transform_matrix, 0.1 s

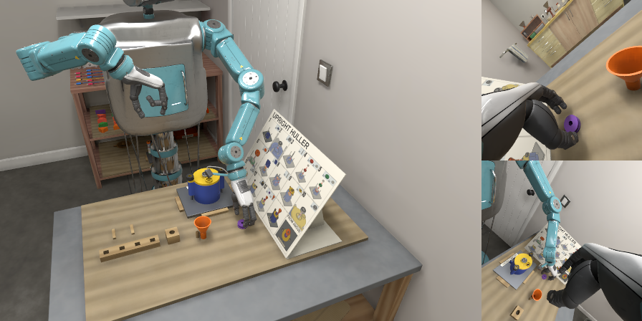R 520 -96 450, 0 0 -100, 0 100 0, 25, tips 15 19 124, 15 75 125, 6 43 74. L 603 143 52, 0 -1 -100, -99 -16 0, 49, tips 16 -14 124, 24 -79 126, 6 -79 125. Base. Camera 1429 -210 881, -77 32 -55, 38 93 1
right matrix: -1.000 -0.003 0.002 0.520 -0.003 1.000 0.003 -0.096 -0.002 0.003 -1.000 0.450; gripper: 0.025; thumb: 0.015 0.019 0.124; index: 0.015 0.075 0.125; middle: 0.006 0.043 0.074
left matrix: 0.164 -0.987 -0.003 0.603 -0.986 -0.164 -0.006 0.143 0.006 0.004 -1.000 0.052; gripper: 0.049; thumb: 0.016 -0.014 0.124; index: 0.024 -0.079 0.126; middle: 0.006 -0.079 0.125
base: 0.000 0.000 0.000

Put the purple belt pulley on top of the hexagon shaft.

left matrix: 0.163 -0.987 -0.003 0.605 -0.987 -0.163 -0.007 0.144 0.006 0.004 -1.000 0.046; gripper: 0.041; thumb: 0.015 -0.021 0.124; index: 0.024 -0.075 0.126; middle: 0.006 -0.075 0.125
